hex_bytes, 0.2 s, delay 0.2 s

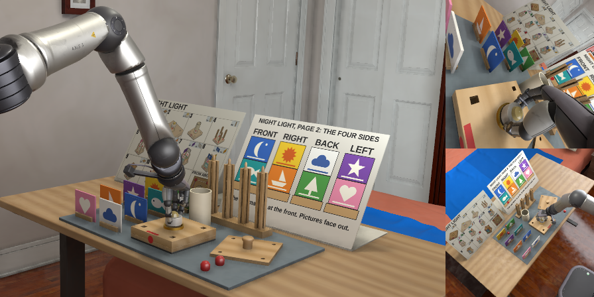R -99 461 1457, 1 100 -1, 31 1 95, 32, tips 13 16 104, 20 61 105, 6 61 105, -8 36 47. Base. Camera 526, 1 20 98, 100 -4 0

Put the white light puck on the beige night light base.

7FF7FE811800800800C95800800800800800800800800800800800800800800800
